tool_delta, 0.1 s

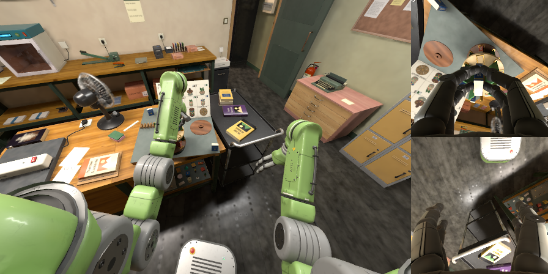R 319 577 307, 0 100 0, -98 0 17, 126, tips 18 -74 147, 18 74 147, -18 74 147, -18 -74 147. L -147 481 520, -14 97 22, -71 5 -70, 0, tips 19 7 146, 18 -6 146, -18 -16 147, -18 13 147. Base. Head 10 48. Camera 791, 0 75 67, 100 0 0

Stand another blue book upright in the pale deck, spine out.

R501500500500500500500 L496495529491505490500t500499499i500504498m500506498r500494498 B500500500
